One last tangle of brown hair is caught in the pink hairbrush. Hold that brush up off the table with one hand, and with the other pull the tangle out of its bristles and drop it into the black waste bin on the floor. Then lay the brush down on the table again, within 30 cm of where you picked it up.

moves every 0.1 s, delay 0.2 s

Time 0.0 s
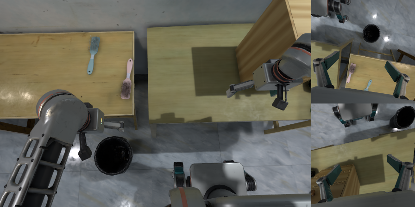C574 R585655306500600500400500497144e667592287 L452659275500600500400500498144e447581192

hold
L497502502502502499500
L493506504504506496500
L485512508508513493500
L478518513513521489473
L477523520517528487500
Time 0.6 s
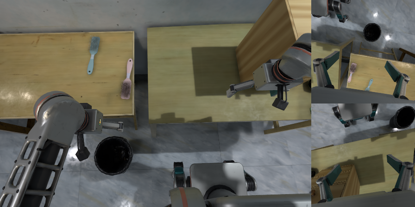C574 R585655306500600500400500497144e667592287 L451660276502600503400502501144e445584191

L480527526520533487460
L487528532521537490460
L495528537521538493461
L504526540521539497500
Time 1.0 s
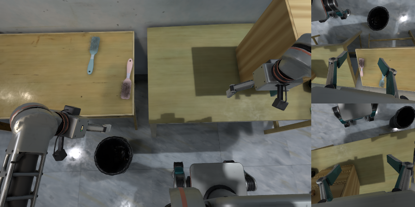C574 R585655306500600500400500497144e667592287 L443667283521596518407514534092e434604186

L511526543521539500500
L518525544520540503500
L523524545520540505500
L527523545519540507500
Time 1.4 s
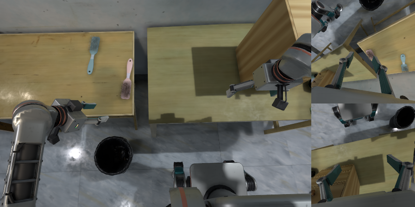C574 R585655306500600500400500497144e667592287 L445676296536589527433504574065e427622192

L528522544519539509500
L529521543518539511500
L529521543518539512500
L529520542517539513500
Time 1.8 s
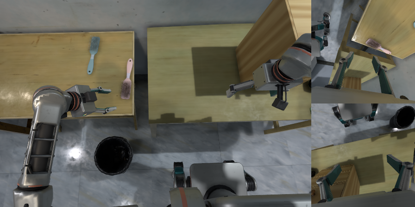C574 R585655306500600500400500497144e667592287 L453684311542586528473482595065e425635207

L527520540517539515500
L524519538516538516500
L521519537516538518500
L517519536515537519500e517523544
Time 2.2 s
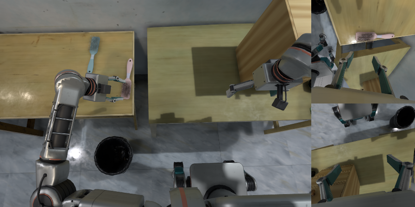C574 R585655306500600500400500497144e667592287 L463691324541587526521463591065e427647223

L513519536514537520500e518519541
L509518535513537521500
L505518534513537522500
L501517533512536523500
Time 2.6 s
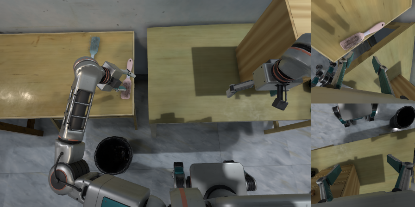C574 R585655306500600500400500497144e667592287 L468697337533591524564460565065e432656238

L496517533511536524500
L492517532510534525500
L489516531509533525500
L489514527508528522500
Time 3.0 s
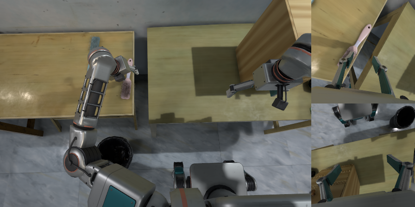C574 R585655306500600500400500497144e667592287 L468703348519595525593474526065e439661250

L490510520507521517500
L494506513505513511500
hold
hold
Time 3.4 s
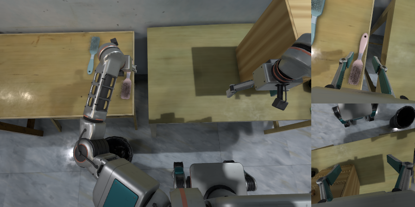C574 R585655306500600500400500497144e667592287 L465707356505595529600496494065e445665257

L499501500500501501500
hold
hold
L500500500
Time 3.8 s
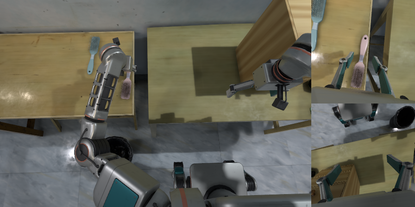C574 R585655306500600500400500497144e667592287 L465708357503595531600500490065e445666257

L500501500500500500480
L500507500
L500514500500500500478
L499524499
L499529500
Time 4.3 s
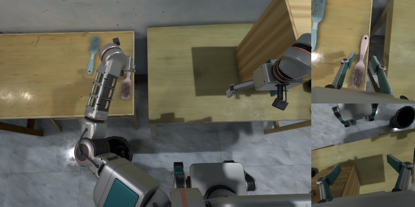C574 R585655306500600500400500497144e667592287 L465708357503595531600500490047e445666257

L500530499
L500526500
L500519500
L500513500
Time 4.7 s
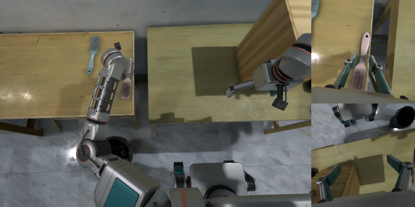C574 R585655306500600500400500497144e667592287 L464717357503595530600500490042e446670256

hold
L500504500500499500500
hold
hold
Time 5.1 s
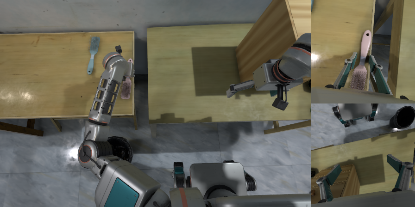C574 R585655306500600500400500497144e667592287 L464721357503595531600500490042e446672255

hold
L500502500
L500500499500500500490
L500500499500500500490
L500500499500500500490
L500500500500500500467
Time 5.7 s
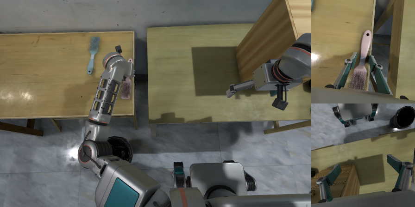C574 R585655306500600500400500497144e667592287 L464721357503595531600500491040e446672255

hold
hold
hold
hold
